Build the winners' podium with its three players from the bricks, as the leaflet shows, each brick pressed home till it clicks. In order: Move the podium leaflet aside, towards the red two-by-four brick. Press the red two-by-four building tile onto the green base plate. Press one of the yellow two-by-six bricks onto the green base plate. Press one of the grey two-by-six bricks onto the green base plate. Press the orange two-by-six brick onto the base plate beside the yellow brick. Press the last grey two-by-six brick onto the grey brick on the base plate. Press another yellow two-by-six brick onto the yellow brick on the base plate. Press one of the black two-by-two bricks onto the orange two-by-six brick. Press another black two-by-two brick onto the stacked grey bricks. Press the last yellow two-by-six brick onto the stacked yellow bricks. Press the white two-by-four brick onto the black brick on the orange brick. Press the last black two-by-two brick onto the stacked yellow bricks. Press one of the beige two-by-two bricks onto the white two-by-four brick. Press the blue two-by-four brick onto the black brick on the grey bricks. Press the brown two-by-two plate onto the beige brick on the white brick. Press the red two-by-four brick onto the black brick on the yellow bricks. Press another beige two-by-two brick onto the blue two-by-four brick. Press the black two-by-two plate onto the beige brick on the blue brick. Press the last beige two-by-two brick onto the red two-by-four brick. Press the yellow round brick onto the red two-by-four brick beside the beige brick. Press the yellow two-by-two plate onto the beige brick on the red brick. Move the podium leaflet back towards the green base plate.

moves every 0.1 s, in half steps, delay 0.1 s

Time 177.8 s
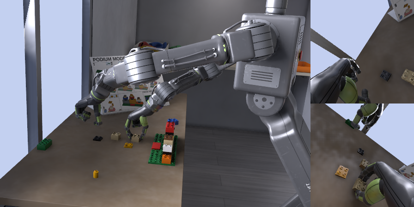C516 R486634596500600500403500526026t515527624i523568625m506568625r490540560l479540554e563569642 L442620577500600500580500440028t516483607i516423608m506457574r490459566l479461560e492545497

hold
R502494501
R502474501r500501498l500501499
R502448501
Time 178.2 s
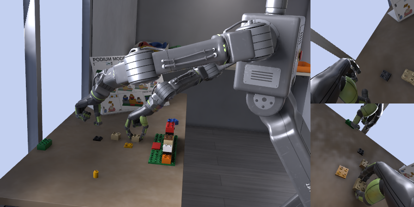C516 R486632596500600500403500526026t515527624i524568625m506568625r490540558l479540553e563568643 L442620577500600500580500440028t516483607i516423608m506457574r490459566l479461560e492545497

R504422501
R512406502r499501499l500501499e491460527
R536406507500496500500e504458539
R563422512500492500500e524466550
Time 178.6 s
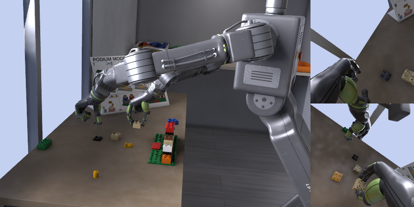C516 R489614596500600500403500525026t515527624i524568625m506568625r490541556l478541551e563561649 L441620577500600500580500440028t516483607i516423608m506457574r490459566l479461560e492545497

R587450515500488500500r500502499
R601476518500486500500
R603492518501486498500
R594500515499488497500
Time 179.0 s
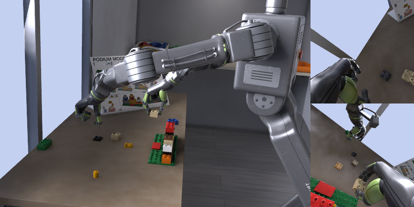C516 R509607599499600500401499516026t515527624i524568625m506568625r490543556l478542551e574559661 L442620577500600500580500440028t516483607i516423608m506457574r490459566l479461560e492545497

R574506511501490498500e548496532
R553510506501492498500e535498522
R528508503e520500510
R515508500e511502506
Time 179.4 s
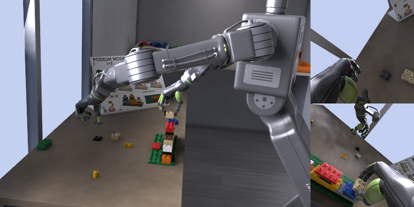C516 R520609601500600500401500511026t515527624i524568625m506568625r490543556l478542551e583558665 L442620577500600500580500440028t516483607i516423608m506457574r490459566l479461560e492545497

R506506500e504502501
R504504499e501500503
hold
hold
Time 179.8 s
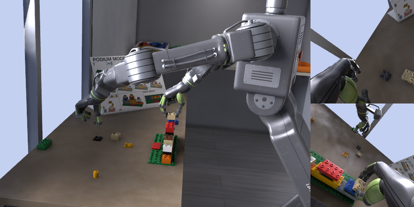C516 R521610601500600500401500511026t515527624i524568625m506568625r490543556l478542551e583559666 L442620577500600500580500440028t516483607i516423608m506457574r490459566l479461560e492545497

hold
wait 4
R503502497499496504500
R503508497499494504500
R503510499
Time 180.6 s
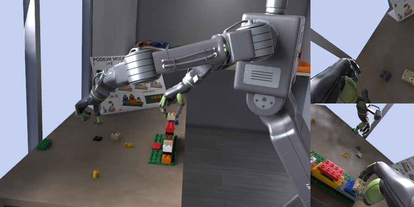C516 R521611601499600500400499508026t515527624i524568625m506568625r490543556l478542551e584559666 L442620577500600500580500440028t516483607i516423608m506457574r490459566l479461560e492545497

R502508501499500502500
R503506499499500502500
R503504499
R502502501
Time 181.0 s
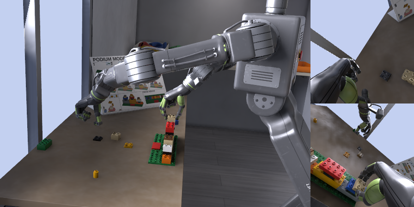C516 R521613601498600500400498508026t515527624i524568625m506568625r490543556l478542551e585560666 L442620577500600500580500440028t516483607i516423608m506457574r490459566l479461560e492545497

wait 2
R502500501t501523493i499488497m500487495
R504498501t501524492
R504500501
R502502501
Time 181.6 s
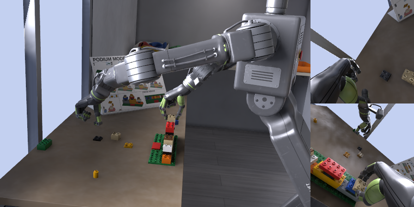C516 R521613601498600500400498508026t514527624i524567625m507568625r490543556l478542551e585560666 L442620577500600500580500440028t516483607i516423608m506457574r490459566l479461560e492545497

R502506501t503525492
R502512501
R503520499
R503526499
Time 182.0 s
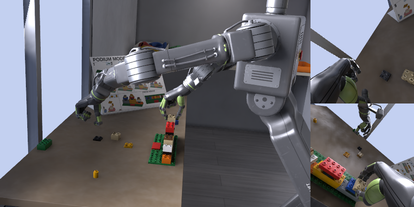C516 R521613601498600500400498508026t515526624i524567625m507567625r490543556l478542551e585560666 L442619577500600500580500440028t516483607i516423608m506457574r490459566l479461560e492545497

R504520499
R504520499
hold
hold
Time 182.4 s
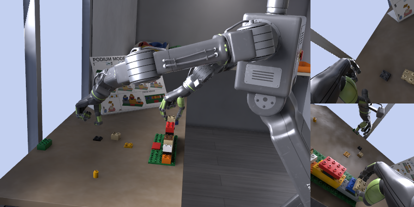C516 R521614601497600499400497508026t515526624i524567625m507567624r490543556l478542551e586561666 L442619577500600500580500440028t516483607i516423608m506457574r490459566l479461560e492545497

R504510499
R504502499t502520495i499492498m499491498
R504500499t500507498i500497499m500497499
R504498499t500499500i500501500m500501500
Rt500497500i500503500m500503500
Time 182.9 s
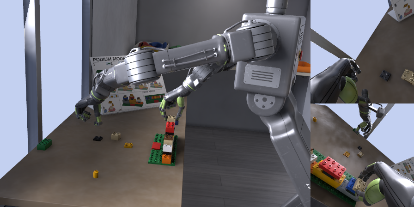C516 R521614601498600499400498508027t515526624i524568625m506568625r490543556l478542551e586561666 L442620577500600500580500440028t516483607i516423608m506457574r490459566l479461560e492545497

R503496499t500495500i500504500m500504500
R495480503t500493500i500507500m500507500r500498504l500500503
R483462507m500507500l500499503
R456456520t500496500m500504500r500498507l501497504e475466505
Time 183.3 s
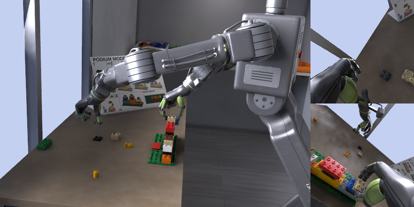C516 R520611602498600499400498508039t515520624i524574625m507574625r490542558l478541552e585559666 L442619577500600500580500440028t516483607i516423608m506457574r490459566l479461560e492545497

R431458531r500500504l501498504e468460502
R416462538501500498500r500500504l500500503
R411466541r500500502l500500503 L504500501500498500500
R412468539r500500502 L507506511500488500500
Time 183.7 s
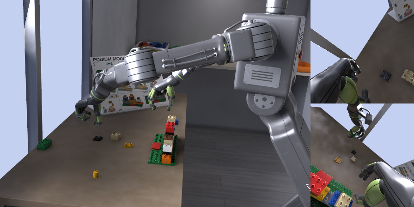C516 R505603609499600500400499508044t515517624i524576625m507576625r490541563l478540557e578551666 L442620577500600500580500441028t516483607i516423608m506457574r490459566l479461560e492545497

R416468538r500500502 L512514521500480500500
R431472531l501500501 L517518526500476500500
R448478525r500499501e474480490 L515518526500474500500
R456482520502500501500l500500501 L515518526500474500500
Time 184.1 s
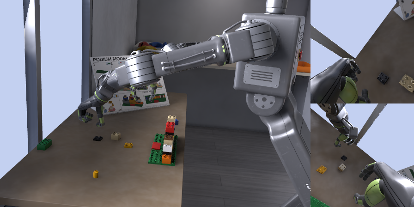C516 R488597616499600499400499508044t515517624i524576625m507576625r490541565l479539559e571547664 L444623582500600500588500453028t516483607i516423608m506457574r490459566l479461560e493549503

R453482521 L515518526500474500500
R439478527500500500500 L516524530500470500500e511518556
R424472535 L517532533498468499500
R424472535 L515530526498476499500
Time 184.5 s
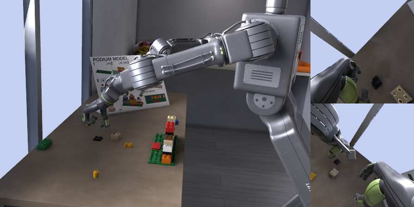C516 R476593622500600500400500508044t515517624i524576625m507576625r490540566l478539560e564543660 L447628588500600500596500473028t516483607i516423608m506457574r490459566l479461560e495554514

R438476531 L510522514500486500500
R456480520 L505510504
R474486510502500501500
R488494505
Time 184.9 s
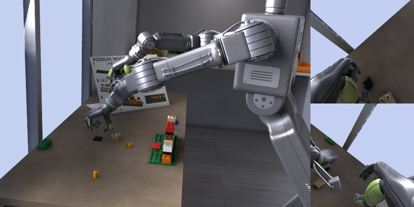C516 R464589627500600499400500508044t515517624i524576625m507576625r490540566l478539560e558541655 L448633591501600500598499482028t516483607i516423608m506457574r490459566l479461560e497556518

R497496501
hold
hold
hold
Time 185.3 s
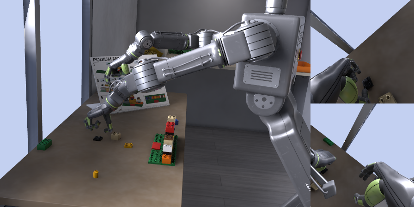C516 R462588628500600500400500508044t515517624i524576625m507576625r490540566l478539560e558541655 L448633591500600500598500482028t516483607i516423608m506457574r490459566l479461560e497556518

hold
hold
L501498498
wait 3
L501514496t500499499i500501499
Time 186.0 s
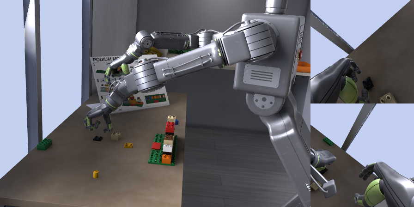C516 R462588628500600500400500508044t515517624i524576625m507576625r490540566l478539560e558541655 L448633591500600500598500482028t516483607i516423608m506457574r490459566l479461560e497556518

L501530496
L501536496i500501500
L503530499
L503520499
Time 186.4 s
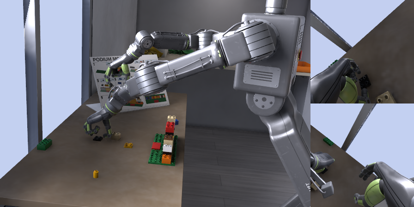C516 R462588628500600500400500508044t515517624i524576625m507576625r490540566l478539560e558541655 L448640590501600500598499482026t516482606i516424608m506457574r490459566l479461560e499559520

L503510499
hold
hold
L503500499t500496500i500505500
hold
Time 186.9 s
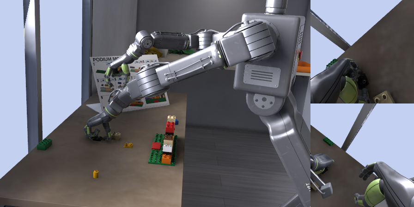C516 R463588628500600500400500508044t515517624i524576625m507576625r490540566l478539560e558541655 L448641590500600500598500482025t516481606i516425607m506457574r490459566l479461560e500560521

Li501505500
Lt501498500i501505500
L503500499t501498500i501505500
Li500504500
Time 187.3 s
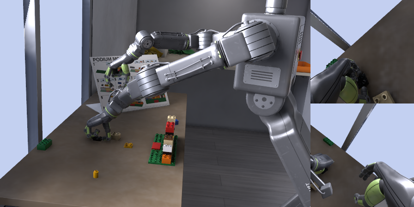C516 R463588628500600500400500508044t515517624i524576625m507576625r490540566l478539560e558541655 L448642590500600500598500482018t517477606i518432607m506457574r490459566l479461560e500560521

Lt500496500i500504501
Lt500498499i500502499m500500499r500500499l500500499
Lt500494498i501506498m500500497r500500497l500500497
Lt501491497i502509496l501500497
Lm500500497r500500497
Lt501490497i502511496m500500497r500500497l501499497
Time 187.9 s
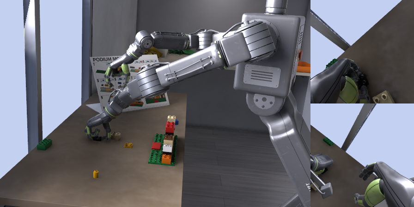C516 R463588628500600500400500508044t515517624i524576625m507576625r490540566l478539560e558541655 L448641590500600500598500482016t517475606i518433607m506457572r490460563l479461557e500560521

Lm500500497
Lm500500497r500500497
Lm500500497r500500497l500500498
hold
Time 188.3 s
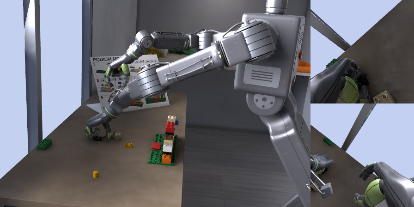C516 R463588628500600500400500508044t515517624i524576625m507576625r490540566l478539560e558541655 L448641590500600500598500482015t517475607i518433608m506456568r490460560l479460554e500560521

Lm500500497r500499497l500500498
hold
hold
L503494499m500499498r499499499l500499499
L503484497
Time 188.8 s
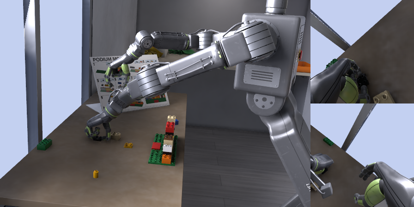C516 R463588628500600500400500508044t515517624i524576625m507576625r490540566l478539560e558541655 L448641590501600500598499481015t517475607i518433608m506456564r490459557l479460552e500560521

L506466495
L516452490t500490496m500499499r500499499l500499499e481474473
L545448477e477474453
L572450464500498500500e481480440
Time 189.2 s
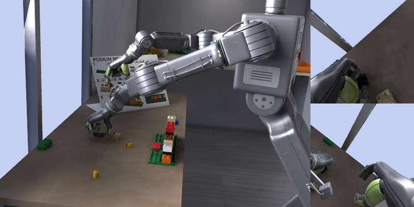C516 R462588628500600500400500508044t515517624i524576625m507576625r490540566l478539560e558541655 L450634589500600500598500482016t518475607i518433608m506455563r490458556l478458551e496556514

L590456468500496500500e489488448
L597458480e493492468
L602458497498498499500
L602456509498496499500
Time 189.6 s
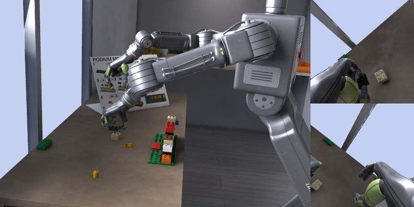C516 R463588628500600500400500508044t515517624i524576625m507576625r490540566l478539560e558541655 L469625584499600501599501484016t518475607i518433608m506455562r490457556l478458551e495554505

L600456521
L599458525499498497500e505500544
L600458530499498497500e506498554
L598456534498496499500
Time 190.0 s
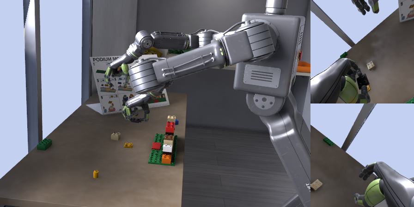C516 R462588628500600500400500508044t515517624i524576625m507576625r490540566l478539560e558541655 L490616588500600501599501486016t518475607i518433608m506455562r490457556l478458551e495554512

L598458534498496499500
L597460533
L591472531498498499500
L581488528498496499500
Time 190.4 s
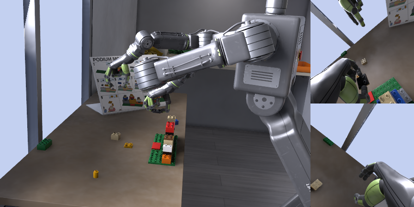C516 R463588628500600500400500508044t515517624i524576625m507576625r490540566l478539560e558541655 L510607596500600500599500488016t518475607i518433608m506455562r490457556l478458551e500557527

L557510520e526514544
L530526510e517512520
L512524502
L504516499
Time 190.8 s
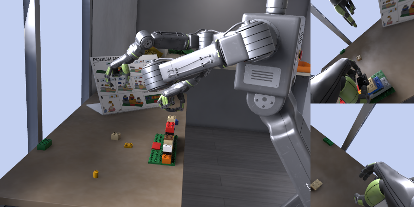C516 R463588628500600500400500508044t515517624i524576625m507576625r490540566l478539560e558541655 L521610600500600499599500490016t518475607i518433608m506455562r490457556l478458551e504560533

L501508496
hold
L503500499
hold
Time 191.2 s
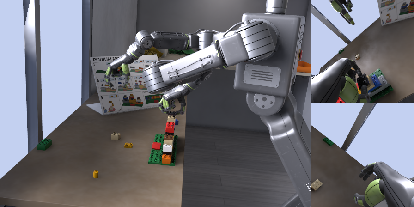C516 R463588628500600500400500508044t515517624i524576625m507576625r490540566l478539560e558541655 L521612599500600500599500490016t518475607i518433608m506455562r490457556l478458551e505560533

L501498498
hold
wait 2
L503498499509500497500
L503500499517500493500
